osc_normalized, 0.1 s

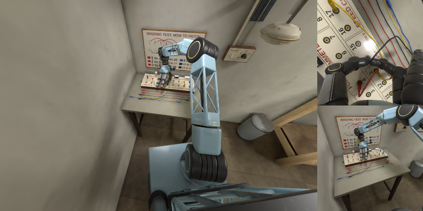R 804 13 69, -36 -11 -93, -62 77 15, 0, tips 0 -16 158, 30 119 162, 0 8 160, -30 116 164. Base. Camera 12 195 786, 58 -7 -81, -12 -99 0

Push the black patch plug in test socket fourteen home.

[-0.005, 0.000, -0.018, 0.000, 0.000, 0.000, 1.00, 0.000, 0.000, 0.000, 0.000, 0.000, 0.000, 0.000, 0.000, 0.000, 0.000, 0.000, 0.000, 0.000, 0.000, 0.000]
